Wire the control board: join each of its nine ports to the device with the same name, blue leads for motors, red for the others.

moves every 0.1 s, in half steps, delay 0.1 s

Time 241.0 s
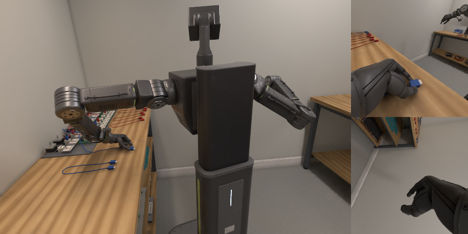C521 R627596583535570563415496552014t513521604i513557605m505537562r492534555l482533550e639592477 L433626491566572479469500405007t513475604i513449605m506463560r492467554l482467549e405545426

L502434498t500496499i500504499m500500497l501500498
L502452498r500500498
Lt501494499i501506499m500500498r500499498l500499499
L500490500t501495499i501505499m500500498l500499499
Li501504499m500500499
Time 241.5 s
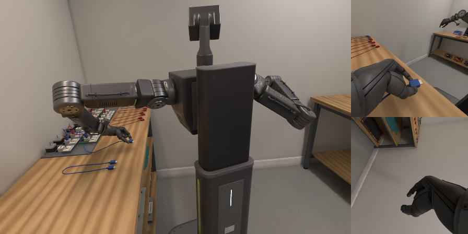C521 R627596583535570563415496552014t513521604i513557605m505537562r492534555l482533550e639592477 L433616491565573479469500405007t513476604i513449605m506463557r492466551l483467546e407540422

Lt500496499r499499500
Lm500500501
L491490505501498504500
L475474516504498515500
L457456529504496527500
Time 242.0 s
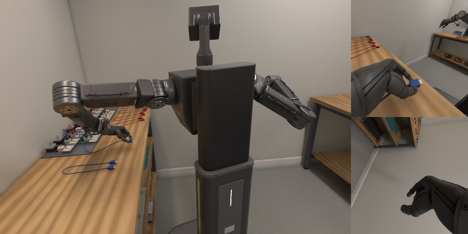C521 R627596583535570563415496552014t513521604i513557605m505537562r492534555l482533550e639592477 L433615491565573479470500405007t513476604i513449605m506463557r491465551l482466546e407539422

L445440539506494537500
L438432544505492543500
L433430548507490546500
L431430547507490546500
L431430549507490546500t501494499i500505499
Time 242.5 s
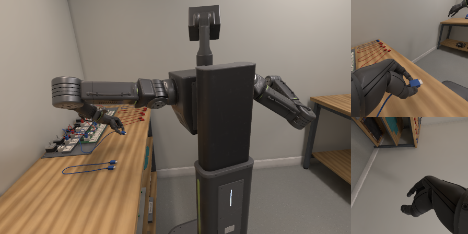C521 R627596583535570563415496552014t513521604i513557605m505537562r492534555l482533550e639592477 L421604499545588484475496403007t513476604i513449605m506463557r491465551l482466546e410534420

L431430549507492546500t501493498i500506498m500500499r500500499
L431430549507492546500t501492498i501508498m500500498r500499499l500499499
L431434549507492546500t501492498i501509497r500499498
L429440551509492546500t501491498i501510497m500500498l500500498
L426450553509492546500i502510497m500500498r500499498l500500498
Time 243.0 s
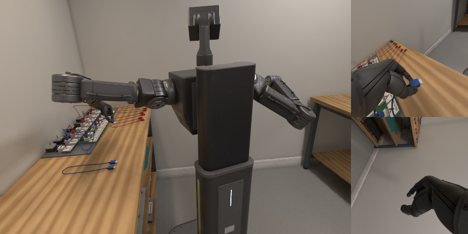C521 R627596583535570563415496552014t513521604i513557605m505537562r492534555l482533550e639592477 L407592508519598489481493402007t513475604i513449605m506463555r491465549l482465545e409532421

L422460556509490546500t501490497
L417474559507490546500l500499499
L413484562507490546500
L408498566507492546500
L403508569507492546500
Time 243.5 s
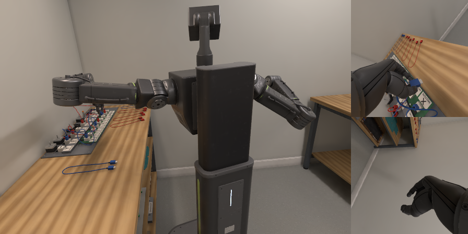C521 R627596583535570563415496552014t513521604i513557605m505537562r492534555l482533550e639592477 L389585521486599494490493401006t514475604i514449605m506463553r492464548l482465543e404539429

L399522572507492546500
L396534574506492548500e479596576
L394544578506492548500
L391548579506492548500
L391552579506492548500
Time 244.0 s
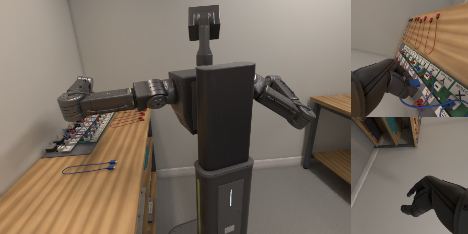C521 R627596583535570563415496552014t513521604i513557605m505537562r492534555l482533550e639592477 L369588534460591497497495400006t514475604i514449605m506463553r492464548l482465543e401554441

L391556579506492548500
L396558578507492546500
L403560573505494543500
L421564560504496537500
L446568542501498529500
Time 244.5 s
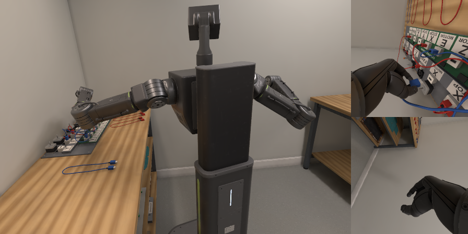C521 R627596583535570563415496552014t513521604i513557605m505537562r492534555l482533550e639592477 L346598550435576497504500400006t514475604i514449605m506463553r492464548l482465543e402570460

L469568525501498518500
L488564512
L497552504
L500534500t501492498i501508497m500499499r500500499
L502518500t500495499i500505498m500499500
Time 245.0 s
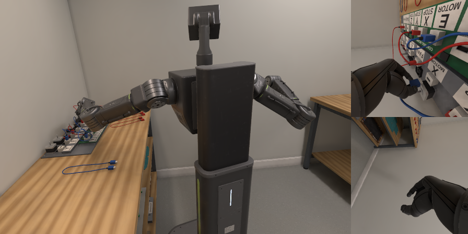C521 R627596583535570563415496552014t513521604i513557605m505537562r492534555l482533550e639592477 L339611556426567497506501400006t514475604i514449605m506463553r492464548l482465543e406577469

L500508498t500496499i500504499m500500502r500501501l501501501
Lt500496499r500501502l501501502
Lm500501503r500501503
Ll500500502
hold
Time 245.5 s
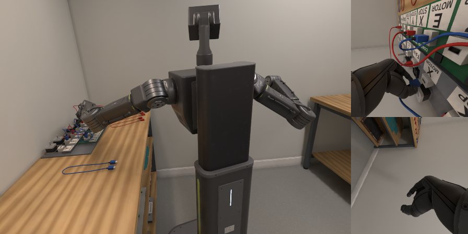C521 R627596583535570563415496552014t513521604i513557605m505537562r492534555l482533550e639592477 L339613556426567497506501400007t514475604i513448606m506463556r492465550l482466545e406578469

hold
L502500498
L500502498500500502500
L500506498
L500508500
L502508500
L502506498500502500500t499496499i501506498
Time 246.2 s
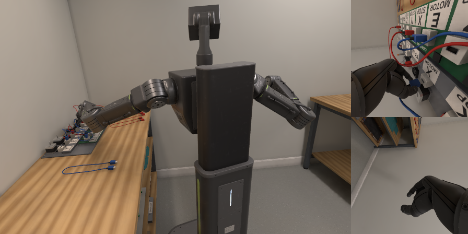C521 R627596583535570563415496552014t513521604i513557605m505537562r492534555l482533550e639592477 L338615556425566497506501400007t514475604i513448606m506463556r492465550l482466546e407578469

L503504496500512500500
L501504496500518500500
L500504498500508500500
L498502500500490500500t500495499i501506499
L500502502500474500500t500494499i501507499
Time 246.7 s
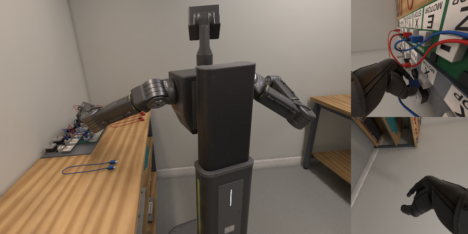C521 R627596583535570563415496552014t513521604i513557605m505537562r492534555l482533550e639592477 L339615556425566501499501400007t513476604i513449605m506463556r492465550l482466546e406578468

L500502502500470500500t500493499i501508498m500500499r500500499l500500499
L500502500502484500500t501491498i502510497m500500498r500499498
L498502498502502500500t502490497i502511496l500500498
Lt502489497i502512496m500499498r500499498
L499502496500508500500l500499499
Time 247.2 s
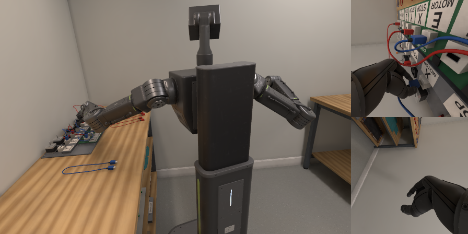C521 R627596584535570563415496552014t513521604i513557605m505537562r492534555l482533550e639592477 L339616556425566493511502401006t512475604i513449606m506463555r492464549l482466544e407580471

hold
Lm500500499
hold
hold
L500502498502496502500t502480493i503520492m500500501
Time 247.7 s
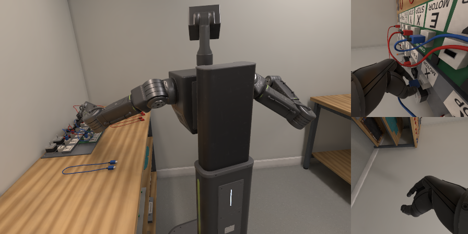C521 R627596583535570563415496552014t513521604i513557605m505537562r492534555l482533550e639592477 L339616556425566496507502400007t512475604i513449605m506462553r492464547l481465543e407579470

L500504498503494505500t504470486i506529484l501501500
L501506496505492505500t505467484i503533480
L499508496506492503500m500500499
L499504496508492501500t508475490i503527486l500499499
L499504496508492499500t509473489i504528486
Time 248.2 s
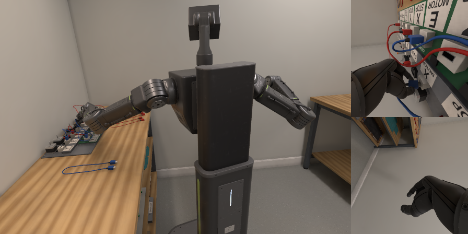C521 R627596583535570563415496552014t513521604i513557605m505537562r492534555l482533550e639592477 L339616556424565494511504401004t506473603i515450605m506462554r492464547l482466543e408581470

L499506496508492501500t510469486i506531483
L498506498506492501500t510466483i507534480
L498506498
hold
hold
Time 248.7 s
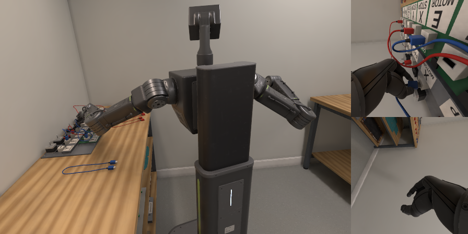C521 R627596583535570563415496552014t513521604i513557605m505537562r492534555l482533550e639592477 L339617556424565494516509402003t504473603i514451605m506462553r492464547l482464542e409582470

L497504495
hold
hold
L497502495494510499500t511472489i505529485
L499500496488518498500t511477492i504525489
L497498495486518500500t510480494i503522491
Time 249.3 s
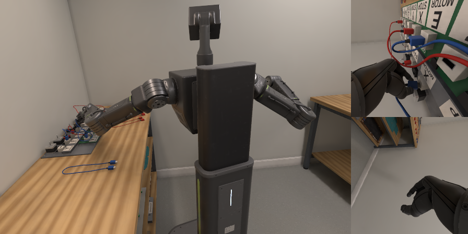C521 R627596583535570563415496552014t513521604i513557605m505537562r492534555l482533550e639592477 L339617556424565495512507401004t504473603i514450606m506462553r492464547l482464542e408582469

L496496497t510482495i503520492
L496496497t508482495i502519492
L498494498t508483495i503518493
Lt507483496i502516494
Lt506485496
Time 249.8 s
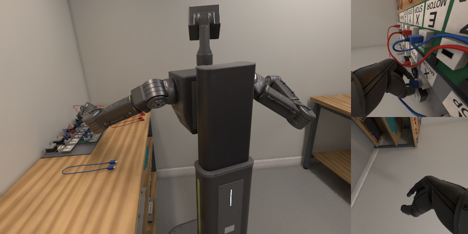C521 R627596583535570563415496552014t513521604i513557605m505537562r492534555l482533550e639592477 L339616556424564496507503400004t508473604i518451606m506462553r492464547l482464542e407580469

Lt506487497i499514495
Lt505490498i502510497l500500501
L500498498t504491498i501509498m499500502r500500501l500501502
Lr500501502
Lm500501503l501501502
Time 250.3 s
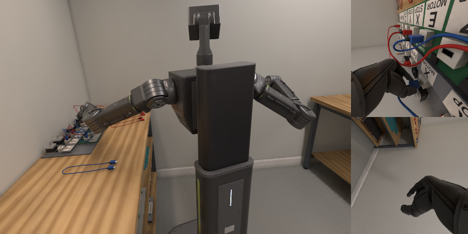C521 R627596583535570563415496552014t513521604i513557605m505537562r492534555l482533550e639592477 L339616556424564496507503400007t510475605i513450607m505462554r492464548l482465544e407580469

hold
L500498498506498499500
L502498500514496498500
L502498500518494499500
L502500500
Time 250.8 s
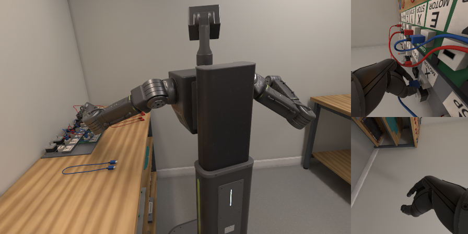C521 R627596583535570563415496552014t513521604i513557605m505537562r492534555l482533550e639592477 L339615556424565497509506401006t511476605i513450607m506463556r492465549l482466545e407580469

L502502498508504499500
L500504498504516501500
hold
L500504498500500500500
L500504500500482500500t503489497i502512496r500500501
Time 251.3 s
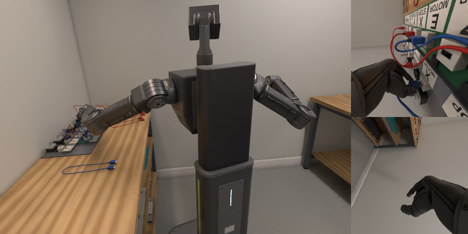C521 R627596583535570563415496552014t513521604i513557605m505537562r492534555l482533550e639592477 L339616556424565504504511401006t510475605i513449607m506463556r492465549l482466545e407580466

L500504502500470500500t503488497i502513496r499500500
L500504502500476500500t504487497m500499499r500500499l500500499
L500502500500492500500t504486497i502515495m500499498r500499498
L498502498500506500500t505485496i503516494l500499498
Lm500500498r500499498
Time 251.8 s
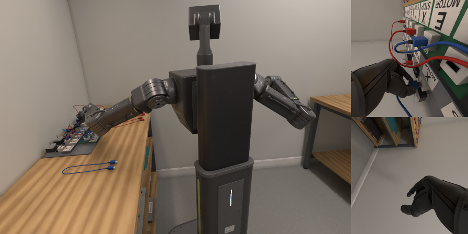C521 R627596584535570563415496552014t513521604i513557605m505537562r492534555l482533550e639592477 L339616557424565495516511402006t509475605i513450607m506462555r492464548l482466544e409583470

Lt504485496
hold
hold
hold
L501502496500502498500
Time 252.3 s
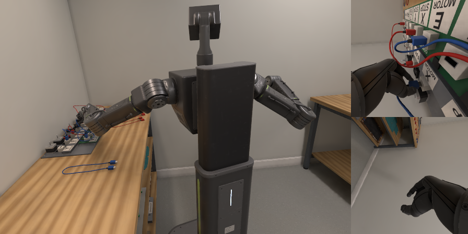C521 R627596583535570563415496552014t513521604i513557605m505537562r492534555l482533550e639592477 L339616557424565498512512401006t509475605i514450606m506462553r492464547l482465543e408582469

L501500496500504498500
L501498496
L499496496
L498494498500502500500
L498492498t504486497i502514496
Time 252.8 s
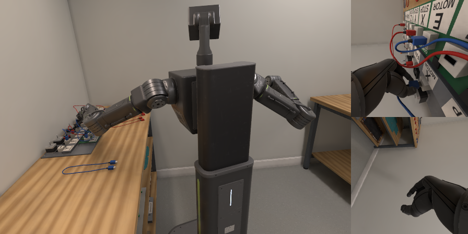C521 R627596583535570563415496552014t513521604i513557605m505537562r492534555l482533550e639592477 L339616556424565499511511401006t510475605i514450606m506462553r492464547l482465543e408582468

Lt504490498i501510497
Lt503491498i500509497m500500502r500501502l500501501
Lt502490498i500510497l500501502
Lm500501503r500501502
Lr500500502
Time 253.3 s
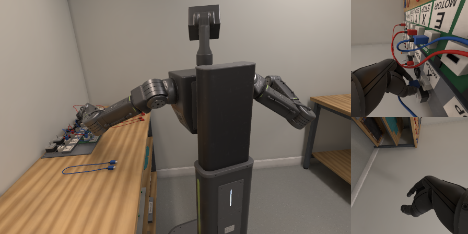C521 R627596583535570563415496552014t513521604i513557605m505537562r492534555l482533550e639592477 L339615556424565500510512401007t512475606i513449607m506463555r492465549l482466544e408581468

hold
hold
L500498500489502494500
L498500502479504490500
L498500502479506490500
L500502500487506494500
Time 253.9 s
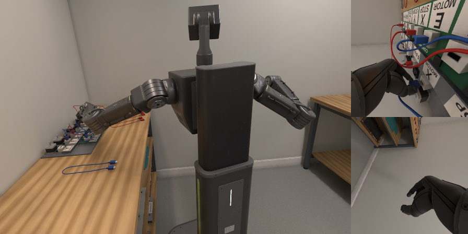C521 R627596583535570563415496552014t513521604i513557605m505537562r492534555l482533550e639592477 L339615557427568496509503400006t512475606i513449607m506463556r492465550l482466545e407579470

L500502498494514497500
L501502496498518498500
L500502498498508498500
L500504500500490500500
L500504502500476500500i502511497l501500501
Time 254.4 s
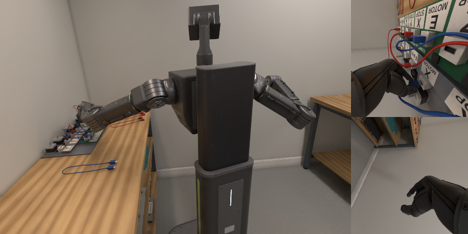C521 R627596583535570563415496552014t513521604i513557605m505537562r492534555l482533550e639592477 L339615557428569499502501400006t511475606i513449607m506463556r492465550l482466545e406578470

L500504502500470500500t502488497i502513496
L500502500500484500500t503487497i502514496m500499499r500500499l501500500
L500502498500500500500t503486496i502515495m500499498r500500498l500500499
L498502498500508500500t504485496i503516495l500500498
Lt504484495i503517494m500500498r499500498
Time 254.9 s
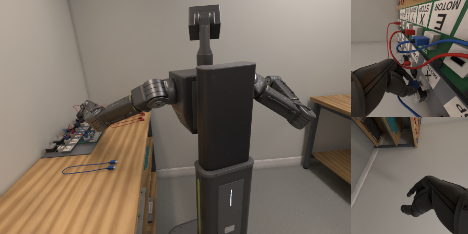C521 R627596584535570563415496552014t513521604i513557605m505537562r492534555l482533550e639592477 L339616557428569491512501401006t510475605i513450607m506462555r492465549l482466545e408579473

L498502498500504500500r499499498l500499499
Lm500500498l500499499
Lr500499499
hold
hold
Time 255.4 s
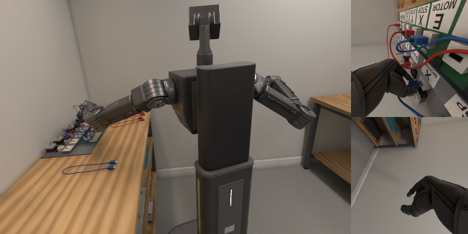C521 R627596583535570563415496552014t513521604i513557605m505537562r492534555l482533550e639592477 L339616557428569493510501400006t511476605i513450607m506462553r491464547l482465543e408579472

L499500496500502500500
L499498496500504500500
L499496496
L501494496
L500494498t502485496i502514495
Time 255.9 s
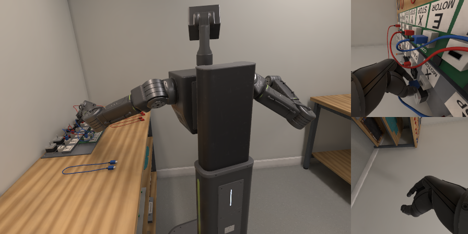C521 R627596583535570563415496552014t513521604i513557605m505537562r492534555l482533550e639592477 L339615557427569494508500400007t511476605i513450607m506462553r491464547l482465543e407579472

L500494498t502488498i502511497m500500501
Lt502489498i502510497m500500502r500501501l500501501
L502496498m500500503r500501502l500501502
Lr500501502
Lt501489497m500501502r500500502
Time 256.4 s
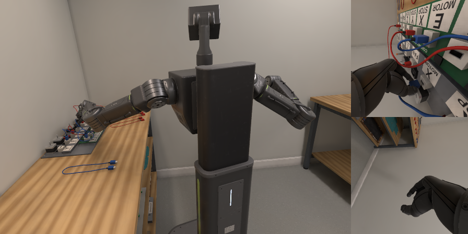C521 R627596583535570563415496552014t513521604i513557605m505537562r492534555l482533550e639592477 L339615557428569494508500400007t512476606i514450607m506462555r491465549l482466544e407578471

L500498498
hold
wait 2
L502498498502500498500
L502500498503500496500
hold
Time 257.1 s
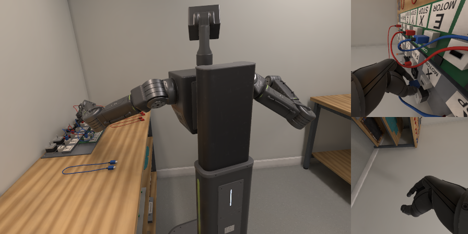C521 R627596583535570563415496552014t513521604i513557605m505537562r492534555l482533550e639592477 L339615557428569495508501400006t512476606i514450607m506463556r491465550l482466545e407578471

L501502496500502498500
L501502496500512500500
L501504496500518500500
L500504498500508500500
L500502500500492500500
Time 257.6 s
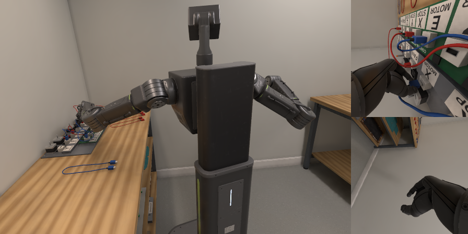C521 R627596583535570563415496552014t513521604i513557605m505537562r492534555l482533550e639592477 L339615557428570499502501400006t512476606i514450607m506463556r491465550l482466545e407578470

L500502502500476500500
L500502502500470500500t502488497i501512496l501500501
L500502500500484500500t502487497i501513496l501500500e504500513
L500502498500500500500t503486497i502514496m500499499r500500499
L499500496500508500500t503485496i502515495m500499498r500500498l500500498
